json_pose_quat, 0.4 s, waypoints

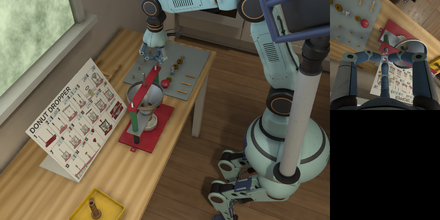R 479 -18 290, 0 0 -100, 1 100 0, 17, tips 0 -18 132, 14 8 132, -14 8 132. Base. Camera 86 862 1120, 24 -60 -77, -93 -37 0
{"arm": {"position": [0.479, -0.018, 0.290], "rotation": [0.002, 0.003, 1.000, -0.001], "gripper": 0.017, "thumb": [0.000, -0.018, 0.132], "index": [0.014, 0.008, 0.132], "middle": [-0.014, 0.008, 0.132]}, "base": [0.000, 0.000, 0.000]}

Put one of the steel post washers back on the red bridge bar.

{"arm": {"position": [0.478, -0.013, 0.289], "rotation": [0.001, 0.010, 1.000, 0.002], "gripper": 0.003, "thumb": [0.000, -0.012, 0.129], "index": [0.006, 0.004, 0.127], "middle": [-0.006, 0.003, 0.127]}}
